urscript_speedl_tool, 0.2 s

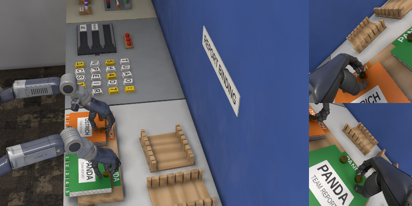R -184 1204 1256, 0 100 0, 87 0 49, 31, tips 12 24 124, 24 69 126, 6 71 125, -10 41 61, -22 40 54. L -222 1203 1514, 0 100 0, -100 0 -7, 30, tips 15 -25 124, 24 -71 125, 6 -69 124, -10 -41 62, -22 -40 56. Base. Camera 2135, 0 58 81, 100 0 0

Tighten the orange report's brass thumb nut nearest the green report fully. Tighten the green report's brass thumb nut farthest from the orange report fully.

speedl(in_tool([-0.005, -0.003, 0.005, 0.03, -0.02, -1.42]), a=5) # right
rq_move(178) # right
set_thumb([0.010, 0.004, -0.001]) # right
set_index([0.000, 0.000, 0.000]) # right
set_middle([0.001, -0.007, 0.003]) # right
set_ring([0.000, 0.000, 0.019]) # right
set_little([0.000, 0.004, 0.012]) # right
speedl(in_tool([0.008, -0.005, 0.000, 0.00, 0.01, -1.43]), a=5) # left
rq_move(165) # left
set_thumb([-0.002, -0.008, 0.001]) # left
set_index([0.000, 0.007, 0.001]) # left
set_middle([0.000, 0.012, 0.004]) # left
set_ring([0.002, 0.008, 0.010]) # left
set_little([0.000, -0.005, 0.001]) # left
set_base([0.000, 0.000, 0.00])
